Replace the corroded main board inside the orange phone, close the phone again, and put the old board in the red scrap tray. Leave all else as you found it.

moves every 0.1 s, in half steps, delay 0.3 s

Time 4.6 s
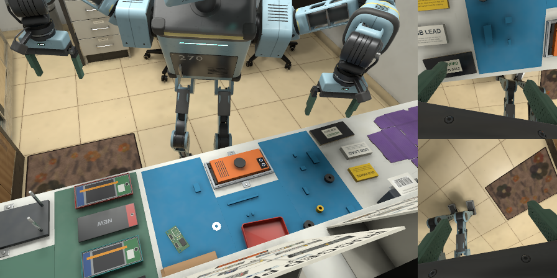C550 R398637421500600499400500504110e376585496 L595650402500600501400500505110e631597469

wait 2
L502500502
L506498503
L511498505498498500500
L515498506e506500513
L519498507498498502500e508502517
L523498509e511504519
L528500510498498502500e513506522
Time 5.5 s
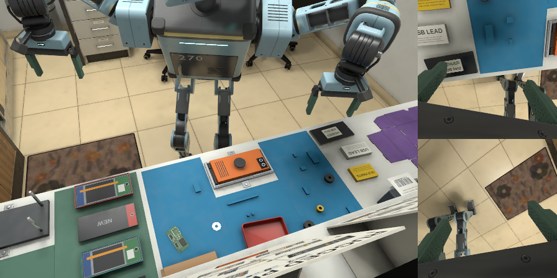C550 R398637421500600499400500504110e376585496 L597650403500600500400500504110e632597471

L528500512499498504500e514508526
L530500516499496504500e516512528
L531500518499496504500e518514530
L531504518497498505500e519516532
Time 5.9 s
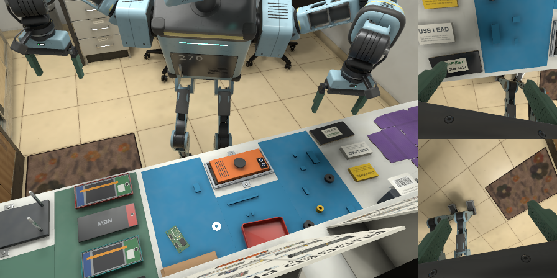C550 R398637421500600499400500504110e376585496 L602650405498600499400498503110e635598476

L531508518497500506500e519520534
L531510520497500508500e519524532
L527512520499500508500e519526532
L523516521499500510500e518530530
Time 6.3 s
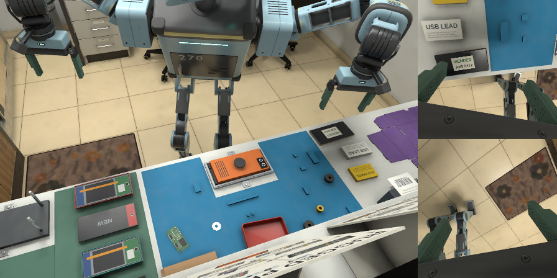C550 R398637421500600499400500504110e376585496 L608651409494600497400494501110e639602483

L519518520497502510500e520538528
L515520518498506512500e520542526
L510524517498508512500e517542522
L502528514496508513500e515546518
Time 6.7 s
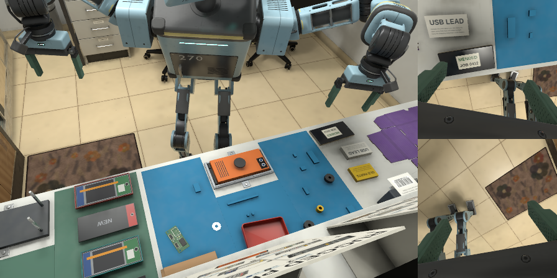C550 R397637421500600499400500504110e376585496 L613654413486599495401486502110e643609490

L493528511496510515500e514550512
L487528508496512515500e511548507
L480530503496516515500e510550499
L474530500496518515500e509556493
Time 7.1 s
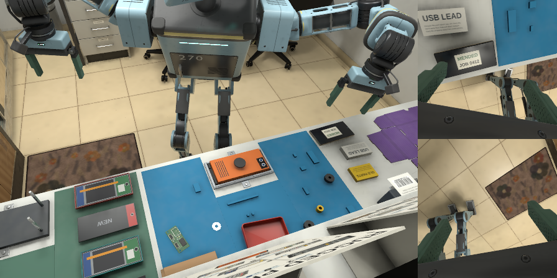C550 R398637421500600499400500504110e376585496 L614659416476597493403477508110e647620494

L465528497496520513500e506554487
L457524496496524513500e501546478
L451522493494526513500
Re500500500 L446518489493526511500e498544468
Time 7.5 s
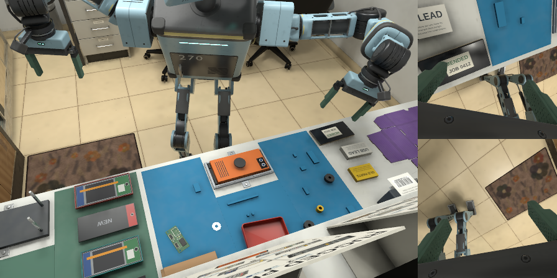C550 R398637421500600499400500504110e376585496 L609665417465593494408467521110e648631493

L440514490493528509500e494540460
L430508488491534507500e491536449
L430506488491534505500e489530451
L434502489491534505500e487520451
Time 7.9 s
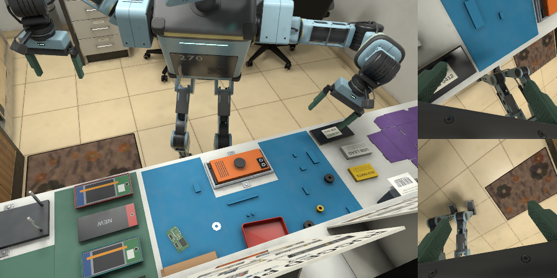C550 R398637421500600499400500504110e376585496 L599669415457590497416461538110e648640486

L434498491490534503500e485512450
L434494493490534499500e483506448
L435494495490534497500e480496446
L437492497489534495500e478490446
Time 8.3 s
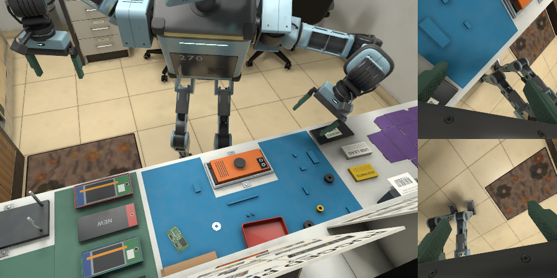C550 R398637421500600499400500504110e376585496 L584670412453588503432462562110e645645475

L441490500489532493500e477484449
L448488501489532493500e475478451
L452488503489532491500e476474455
L456488504490530489500e478470461
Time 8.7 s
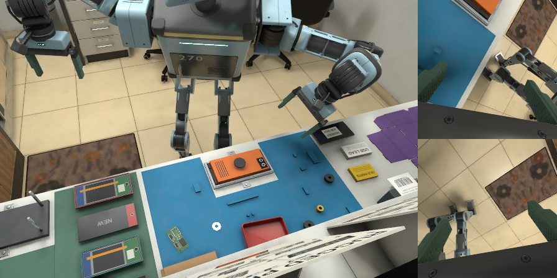C550 R397637421500600499400500504110e376585496 L570668411457590508449469580110e640643463

L460490504490528487500e477464463
L464490505490526487500e477464467
L470490504490524487500e478462471
Re502500500 L477492505490522487500e476462475
